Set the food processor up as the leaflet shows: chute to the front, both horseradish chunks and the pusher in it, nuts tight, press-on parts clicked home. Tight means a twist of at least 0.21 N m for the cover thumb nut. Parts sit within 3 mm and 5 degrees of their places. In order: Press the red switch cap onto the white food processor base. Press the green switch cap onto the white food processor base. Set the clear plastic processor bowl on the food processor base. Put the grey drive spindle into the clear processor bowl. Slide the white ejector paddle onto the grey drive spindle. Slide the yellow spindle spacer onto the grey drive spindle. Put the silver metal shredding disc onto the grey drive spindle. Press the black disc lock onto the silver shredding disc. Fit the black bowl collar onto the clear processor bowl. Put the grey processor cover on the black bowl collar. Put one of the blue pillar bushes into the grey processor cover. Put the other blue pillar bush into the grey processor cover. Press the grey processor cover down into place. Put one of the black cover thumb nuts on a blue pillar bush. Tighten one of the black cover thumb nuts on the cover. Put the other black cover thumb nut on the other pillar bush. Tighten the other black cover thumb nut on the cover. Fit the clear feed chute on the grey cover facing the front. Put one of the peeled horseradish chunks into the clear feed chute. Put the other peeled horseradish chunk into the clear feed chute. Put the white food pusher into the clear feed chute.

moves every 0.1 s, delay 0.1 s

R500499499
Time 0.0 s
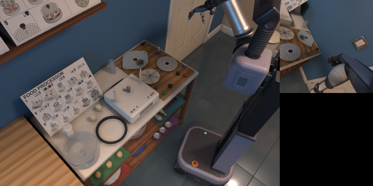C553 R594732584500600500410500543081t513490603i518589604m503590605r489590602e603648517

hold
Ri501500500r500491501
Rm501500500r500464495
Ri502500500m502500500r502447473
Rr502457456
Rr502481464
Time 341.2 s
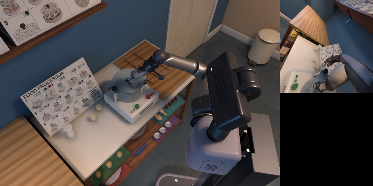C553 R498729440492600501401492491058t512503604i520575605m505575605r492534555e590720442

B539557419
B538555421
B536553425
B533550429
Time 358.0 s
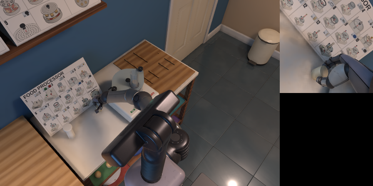C553 R434797455500600500427500569027t513517604i520557606m506556605r492534552e504713405

R505439500r500500498
R509431500
R513429500t501512498i499494498r500500498
R518429501t501513497i499493498m499494498r500500498
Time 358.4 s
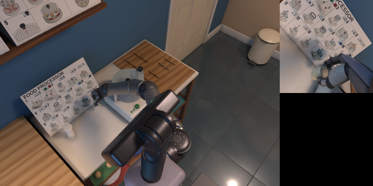C553 R436779456500600500427500569027t513517604i520557605m506556605r492534550e512698410

R522430502t501514497i499492498m499493498r500500498e540462506
R526431503r500501498
R530433504t501514497
R535435506
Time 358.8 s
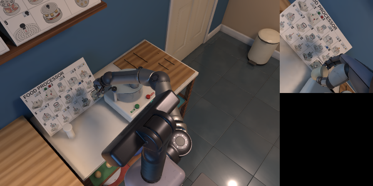C553 R445755458500600501428500569026t513517604i520557605m505555605r492535548e524686412

R538438506
R543441507499499500500r500501499
R546445508
R550448509e549496492
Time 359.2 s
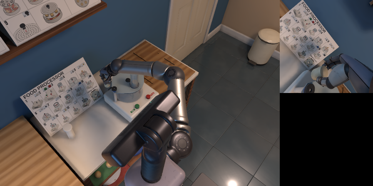C553 R459736461500600500427500569026t513517604i520557605m505555605r492536547e539679410

R553451510
R557456510
R559461511
R561471511
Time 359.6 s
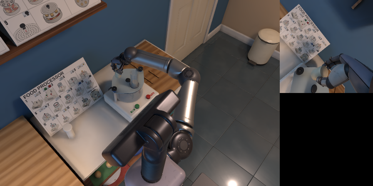C553 R474724464500600500427500568026t513517604i520557605m505555605r492536547e554680407

R559482511
R546498508
R530510505
R515512502
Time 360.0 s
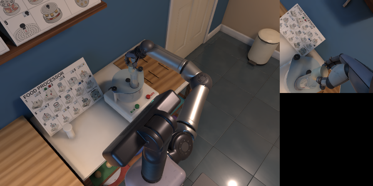C553 R490721468500600500427500568026t513517604i520557605m505555605r492536547e564684404

hold
hold
hold
hold
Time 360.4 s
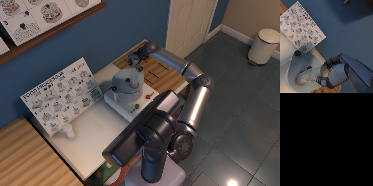C553 R492724468500600500427500568026t513517604i520557605m505555605r492536547e565685404

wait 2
R499500499501500500500
R499502500502500499500
R499504500
R499506500502500499500
R499506500
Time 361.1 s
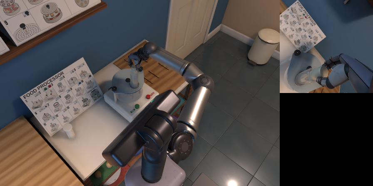C553 R492724468501600501427500568026t513517604i520557605m505555605r492536547e565685404

R499505500
R499505499500500499500
R499505499499500499500
R499506499498500498500
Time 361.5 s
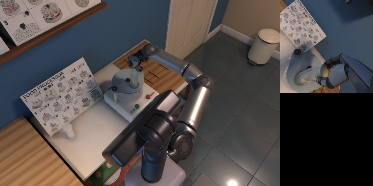C553 R491727469502600502427500568026t513517604i520557605m505555605r492536547e565686404

R499506500498500497500t500514497
R499507500497500497500
R499506500497500497500
R499506499497500497500
